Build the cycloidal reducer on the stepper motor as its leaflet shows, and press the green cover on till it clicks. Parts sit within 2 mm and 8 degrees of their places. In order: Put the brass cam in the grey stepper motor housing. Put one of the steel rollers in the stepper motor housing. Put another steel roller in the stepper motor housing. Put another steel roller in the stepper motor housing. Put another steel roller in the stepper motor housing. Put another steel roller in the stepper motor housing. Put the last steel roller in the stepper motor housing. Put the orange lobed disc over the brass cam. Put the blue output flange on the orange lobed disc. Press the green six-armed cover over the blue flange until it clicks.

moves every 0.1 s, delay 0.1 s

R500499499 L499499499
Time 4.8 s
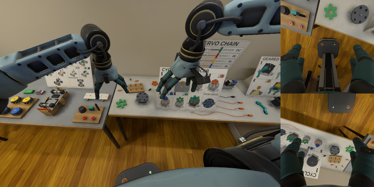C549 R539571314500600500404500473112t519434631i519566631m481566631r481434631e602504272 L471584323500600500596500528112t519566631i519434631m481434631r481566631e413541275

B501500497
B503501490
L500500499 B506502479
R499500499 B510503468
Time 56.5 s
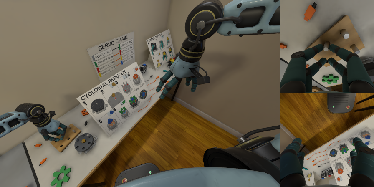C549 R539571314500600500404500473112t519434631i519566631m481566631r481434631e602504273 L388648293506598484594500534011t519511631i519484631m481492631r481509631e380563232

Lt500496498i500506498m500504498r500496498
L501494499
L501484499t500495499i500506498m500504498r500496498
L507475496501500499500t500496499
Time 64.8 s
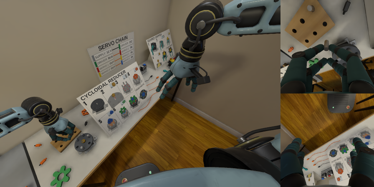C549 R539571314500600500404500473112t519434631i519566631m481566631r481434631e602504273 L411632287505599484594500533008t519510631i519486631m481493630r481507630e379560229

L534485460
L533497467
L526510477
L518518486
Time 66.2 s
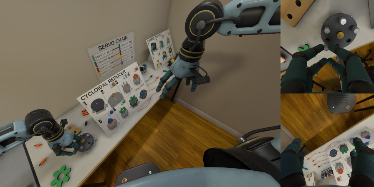C549 R538571314500600500404500473112t519434631i519566631m481566631r481434631e602504273 L424633273506598483594500533008t519510631i519486631m481493630r481507630e378560222

L501506499
L501507499
L501507499
L501506499
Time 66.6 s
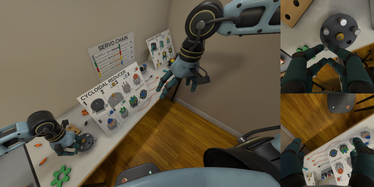C549 R538571314500600500404500473112t519434631i519566631m481566631r481434631e602504273 L424635273506599484594500533008t519510631i519486631m481493630r481507630e378560222

hold
hold
hold
hold
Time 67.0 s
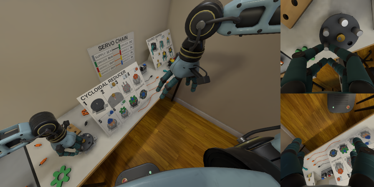C549 R538571314500600500404500473112t519434631i519566631m481566631r481434631e602504273 L424637273506599484594500533008t519510631i519486631m481493630r481507630e379561223

Lt500498499i500503499m500501499r500499499
Lt500501500i500500501m500499500r500499500
Lt500502500i500498500m500498500r500502500
L500497499t500504500i500496500m500496500r500504500
L500489500t500509499i500491499m500490500r500511500
L498480501t500507500i500494500m500490501
L491478509i500499500r500508501
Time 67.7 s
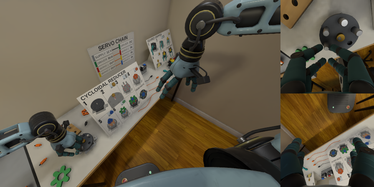C549 R538571314500600500404500473112t519434631i519566631m481566631r481434631e602504273 L424636273506599484594500533018t519515631i519481631m481489630r481511630e379560222

L481483518m500496500
L469492530e501496512
L459501538e502498517
L454511543m500499500e503500522
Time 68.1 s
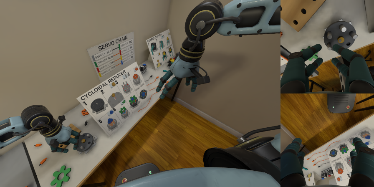C549 R538571315500600500404500473112t519434631i519566631m481566631r481434631e602504273 L420631278506599484594500533023t519519631i519480631m481481631r481519631e378559223

L452518545
L453523545501499501500
L455524543
L463524535
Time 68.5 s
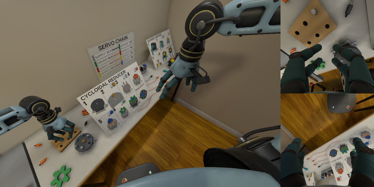C549 R539571314500600500404500473112t519434631i519566631m481566631r481434631e602504273 L407634290507598483594499533023t519519631i519480631m481481631r481519631e380560231

L471521527
L482515516501500501500
hold
hold
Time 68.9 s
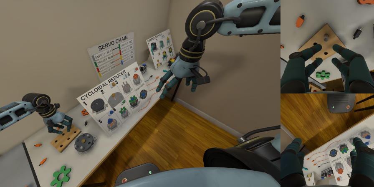C549 R539571314500600500404500473112t519434631i519566631m481566631r481434631e602504272 L395642301506598483594500534023t519519631i519480631m481481631r481519631e382563238

hold
hold
hold
L501506500
L501512501
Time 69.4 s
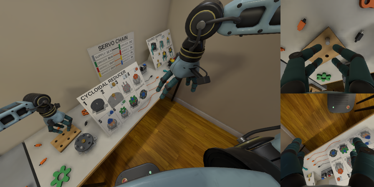C549 R539571314500600500404500473112t519434631i519566631m481566631r481434631e602504273 L394643302506598484594500534023t519519631i519480631m481481631r481519631e382563239

L501516501
L501515500
L501511499
hold
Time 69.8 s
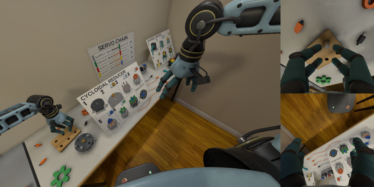C549 R539571314500600500404500473112t519434631i519566631m481566631r481434631e602504272 L394647303506598483594500534023t519519631i519480631m481481631r481519631e383565241

hold
hold
hold
Lt500494500i500506500m500504500r500495500
hold
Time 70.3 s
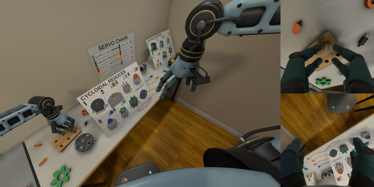C549 R539571314500600500404500473112t519434631i519566631m481566631r481434631e602504273 L394648303506598484594500534023t519519631i519480631m481481631r481519631e383565241

Lt500494500i500506500m500504500r500495500
Lt500494500i500506500m500504500r500495500
Lt500494500i500506500m500504500r500495500
Lt500499500i500501500m500504501r500495500
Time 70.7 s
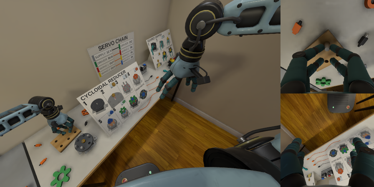C549 R539571314500600500404500473112t519434631i519566631m481566631r481434631e602504272 L394648303506598484594500534010t519512632i519486632m481485631r481513631e383565241

Lt500500499m500504500r500495500
Li500501499m500505500r500495500
Lm500505500r500495500
Lm500505500
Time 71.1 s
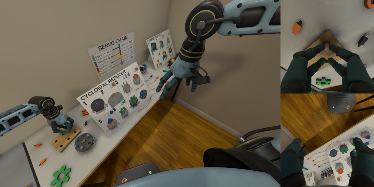C549 R539571314500600500404500473112t519434631i519566631m481566631r481434631e602504273 L394648303506599484594500534010t519512632i519486632m481489631r481508631e383565241

Lt500498499i500504499m500501499r500498499
Lt500496498i500507497m500504497r500495497
L500497499
L500488499t500496499m500505498r500495498
